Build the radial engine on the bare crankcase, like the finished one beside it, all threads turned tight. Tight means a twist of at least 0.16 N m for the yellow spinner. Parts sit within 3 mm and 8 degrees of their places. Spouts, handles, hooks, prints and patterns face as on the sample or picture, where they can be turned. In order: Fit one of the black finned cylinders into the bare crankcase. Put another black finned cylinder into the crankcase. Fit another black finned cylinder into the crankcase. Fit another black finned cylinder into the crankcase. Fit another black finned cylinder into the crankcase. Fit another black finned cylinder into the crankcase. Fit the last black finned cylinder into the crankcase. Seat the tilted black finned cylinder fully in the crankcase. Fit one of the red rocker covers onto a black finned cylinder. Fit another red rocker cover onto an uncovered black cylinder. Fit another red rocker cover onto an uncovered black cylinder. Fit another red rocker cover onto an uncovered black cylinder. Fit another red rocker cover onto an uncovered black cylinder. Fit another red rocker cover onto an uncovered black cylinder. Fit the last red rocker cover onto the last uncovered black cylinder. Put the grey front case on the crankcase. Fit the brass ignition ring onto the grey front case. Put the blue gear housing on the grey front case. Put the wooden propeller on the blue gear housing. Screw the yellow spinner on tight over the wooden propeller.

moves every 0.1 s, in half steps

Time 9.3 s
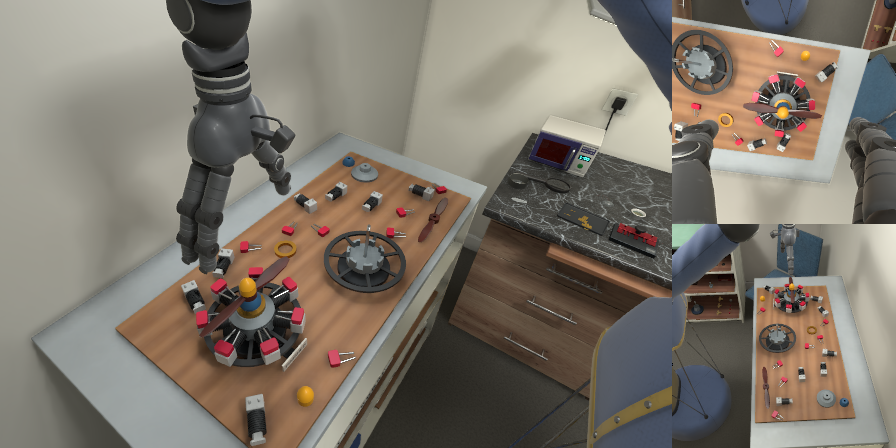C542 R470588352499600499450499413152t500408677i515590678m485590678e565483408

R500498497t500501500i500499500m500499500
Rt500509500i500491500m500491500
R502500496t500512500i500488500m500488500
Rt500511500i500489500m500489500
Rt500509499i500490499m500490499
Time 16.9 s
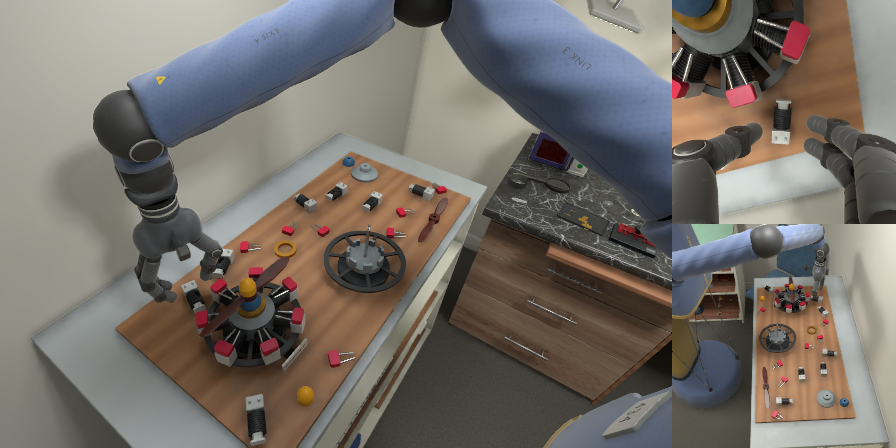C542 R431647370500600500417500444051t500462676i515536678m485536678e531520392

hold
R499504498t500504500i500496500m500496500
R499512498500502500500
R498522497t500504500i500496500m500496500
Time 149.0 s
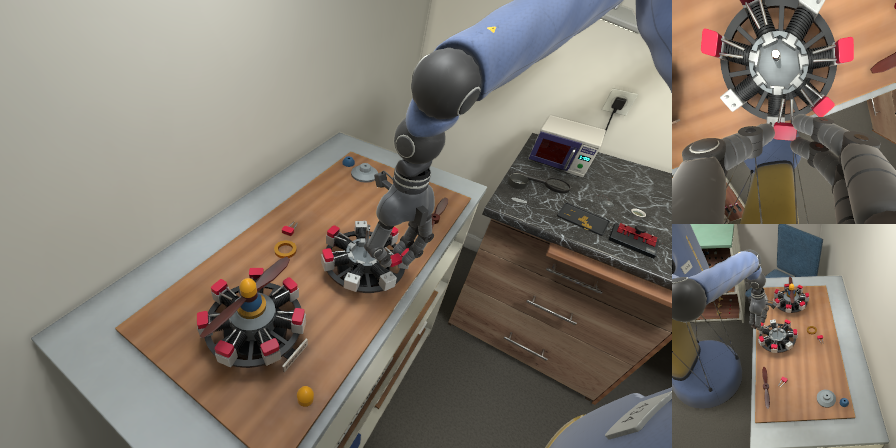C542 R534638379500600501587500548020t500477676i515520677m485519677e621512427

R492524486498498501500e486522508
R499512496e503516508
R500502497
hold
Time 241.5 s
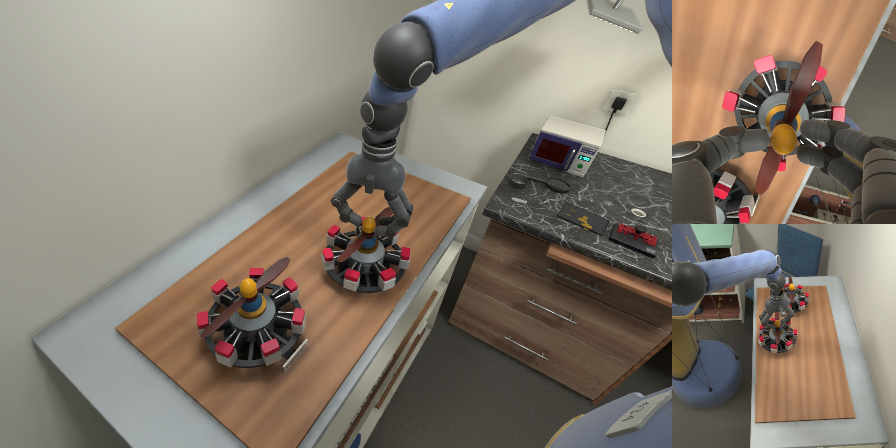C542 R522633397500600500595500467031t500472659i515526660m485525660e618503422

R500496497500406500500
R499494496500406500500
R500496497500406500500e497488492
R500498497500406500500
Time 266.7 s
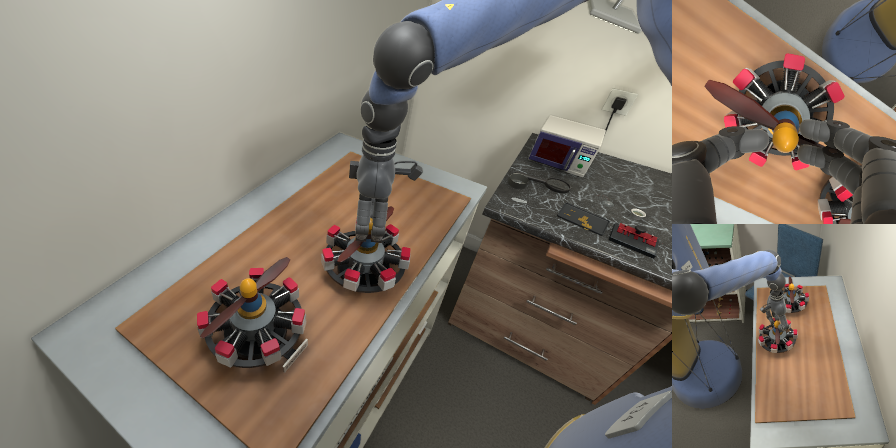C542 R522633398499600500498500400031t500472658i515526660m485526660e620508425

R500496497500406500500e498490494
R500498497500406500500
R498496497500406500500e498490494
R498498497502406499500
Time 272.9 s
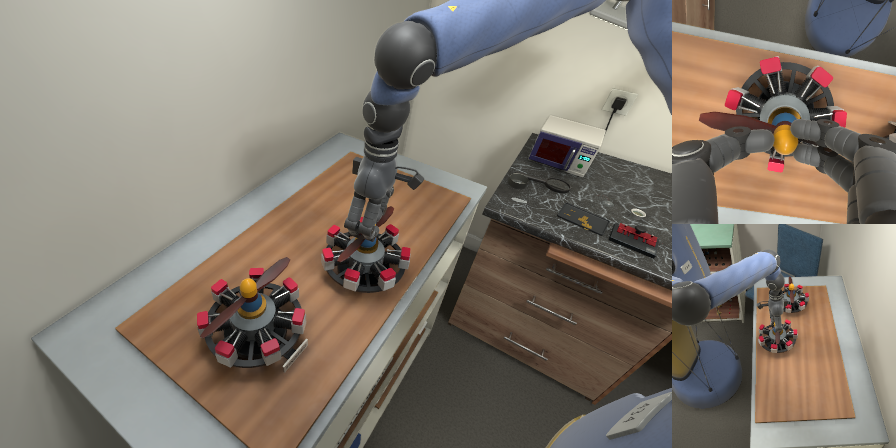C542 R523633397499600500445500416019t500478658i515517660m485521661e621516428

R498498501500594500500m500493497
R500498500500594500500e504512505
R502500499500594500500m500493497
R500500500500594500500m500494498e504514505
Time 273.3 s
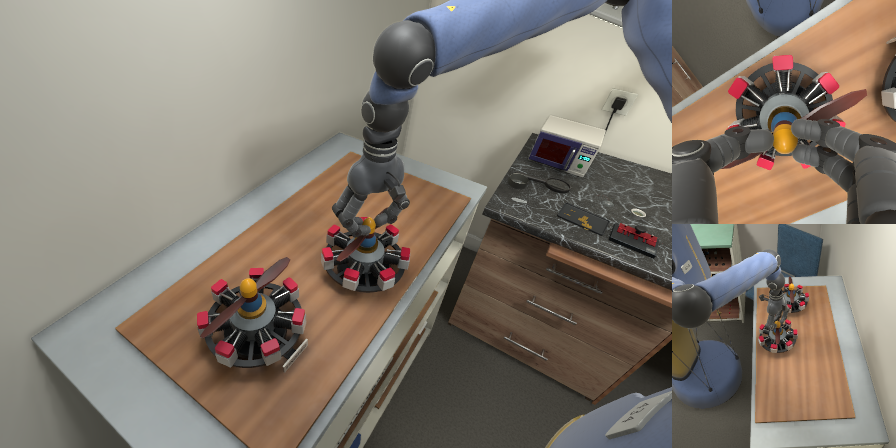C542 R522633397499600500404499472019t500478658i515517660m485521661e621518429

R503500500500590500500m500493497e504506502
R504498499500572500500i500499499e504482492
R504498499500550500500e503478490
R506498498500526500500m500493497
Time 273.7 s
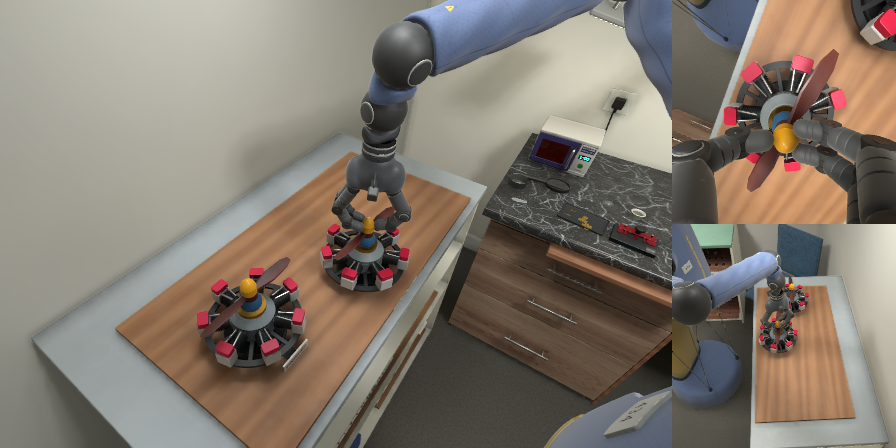C542 R522633397499600500403499525019t500478658i515519660m485520661e621515428

hold
hold
R504498499502500499500t500502499i500495498m500490495
R504498499502504499500t500508497i500491496m500486493
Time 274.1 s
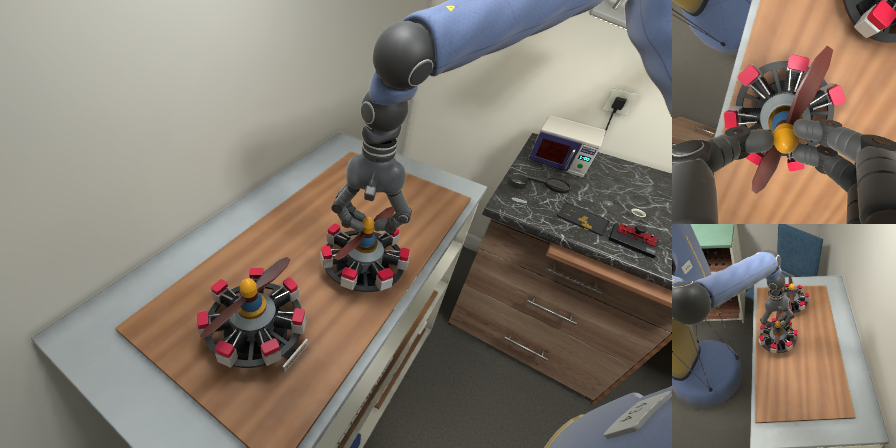C542 R522633397499600500404499529019t500478658i515519660m485520661e621515428

R505498496500518500500t500514493i500486493m500481490
R505500496500534500500t500516492i500485492m500480489
R505500496500550500500t500515492m500479488e502508503
R504498495500560500500
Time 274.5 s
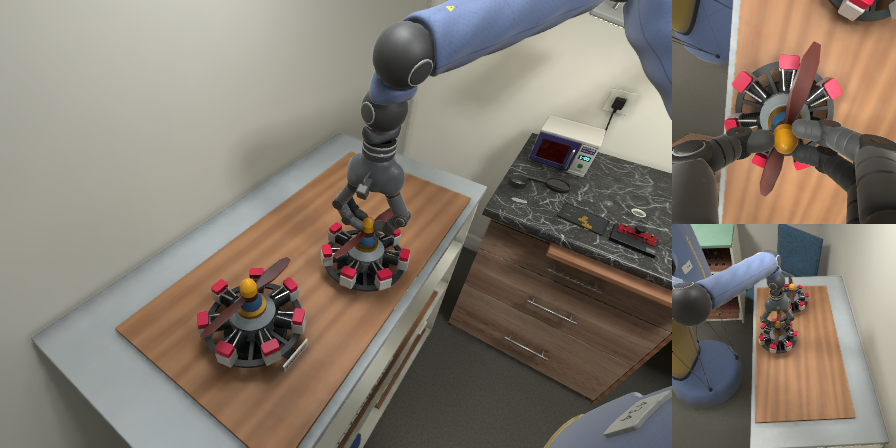C542 R522633397499600500411499546018t500479658i515518660m485520661e621515428

R504500495500548500500
R504500495500532500500t500516491i500486492m500477487
R506500495499516498500
hold
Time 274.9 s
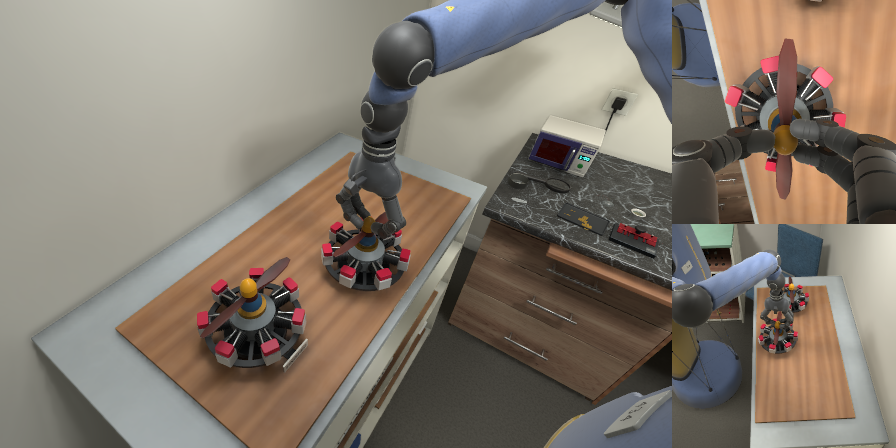C542 R522633398499600500430499571017t500479658i515516660m485521661e621517429

R505500494
hold
Rt500512494i500490495m500482491
Rt500504498i500496498m500493497
Rt500499500i500501500m500501500
Rt500497500i500502500m500502500
R504500495t500496500i500503500m500503500
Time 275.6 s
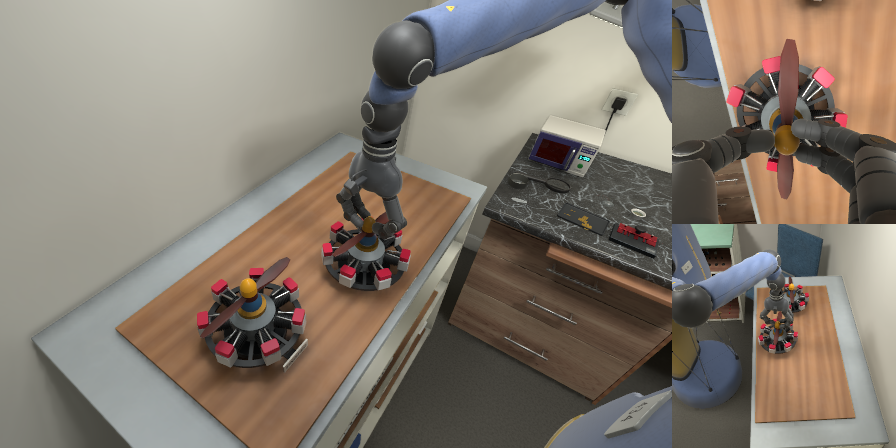C542 R522633397499600500430500572020t500478658i515518660m485524662e621517429

Rt500495500i500504500m500503500
Rt500489501i500516500m500510499
Rt500491500i500517499m500511498
Ri500513499m500507498
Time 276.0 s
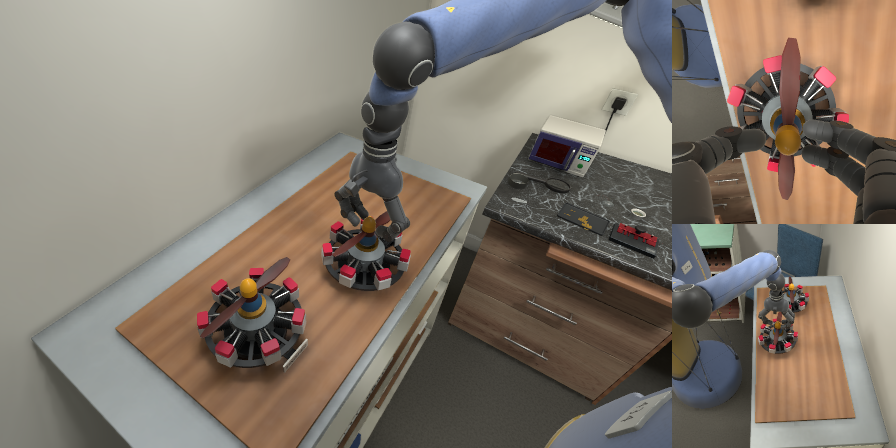C542 R523634397500600500430500571042t500468659i515532660m485533660e621517429

Ri500503500m500501499
Rm500498500
hold
hold
Ri500499500
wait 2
R500496497
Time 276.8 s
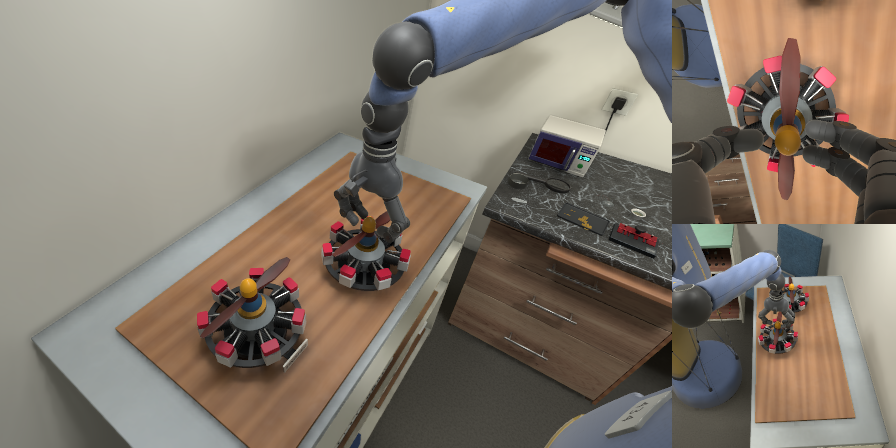C542 R523634397500600500430500571043t500467658i515532660m485532660e621517429

R500488497
R500476497501498502500
R500452497501488502500e511462481
R500430497500480500500e514428466
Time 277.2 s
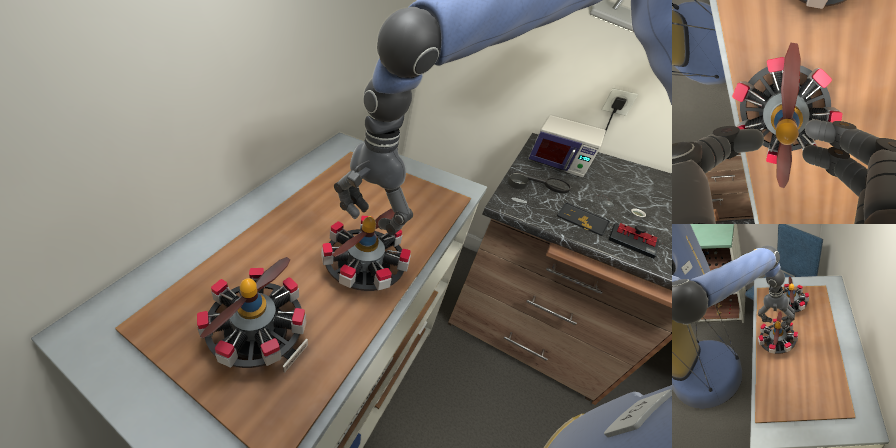C542 R523626397499600500426499567043t500467658i515532660m485532660e623513427

R499418496500478500500e517430464
R499420496500478500500e519452472
R499440498499484498500
R499464498499492498500
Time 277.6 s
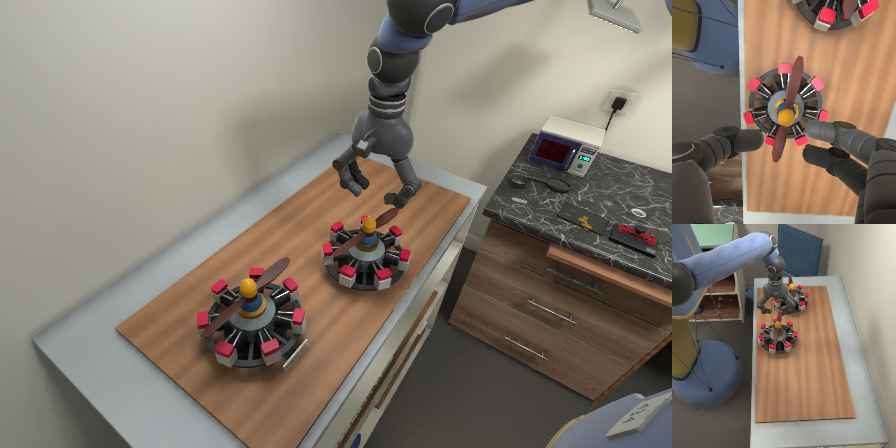C542 R523612397499600500417499556043t500467658i515532660m485532660e626501421

R499484498502496499500
hold
R499496496500500500500
hold
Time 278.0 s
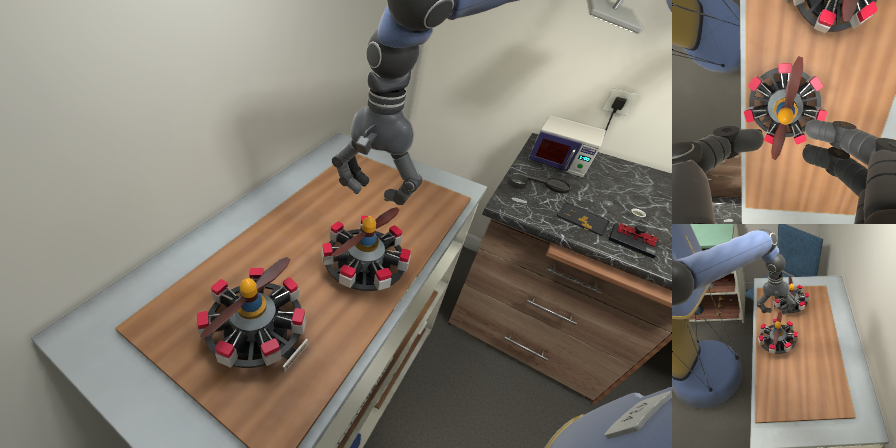C542 R523611397499600500417499555043t500467658i515532660m485532660e626500420

hold
hold
hold
hold
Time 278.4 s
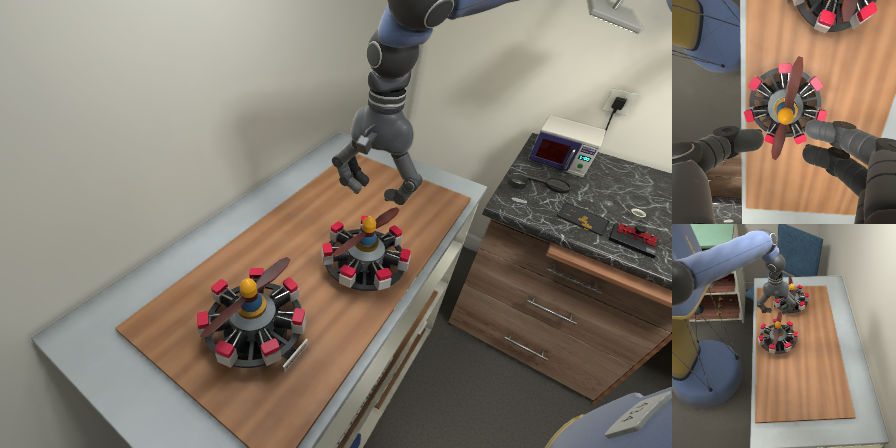C542 R523611397499600500417499555043t500467658i515532660m485532660e626500420

hold
hold
hold
hold
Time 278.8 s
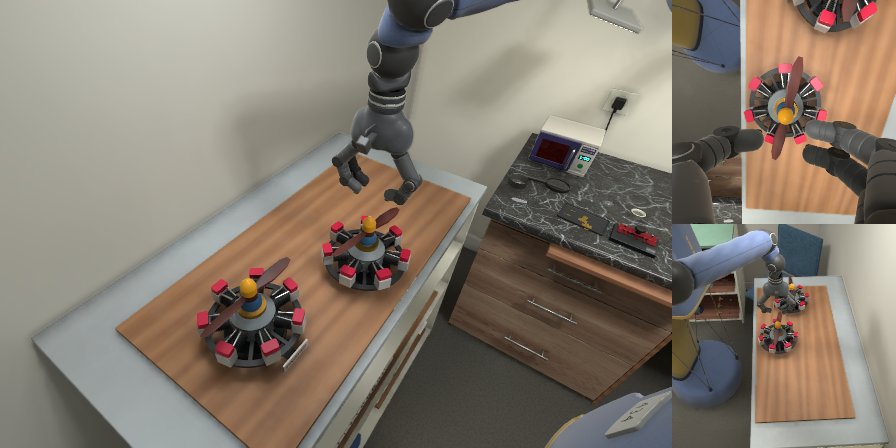C542 R523611397499600500417499555043t500467658i515532660m485532660e626500420

done
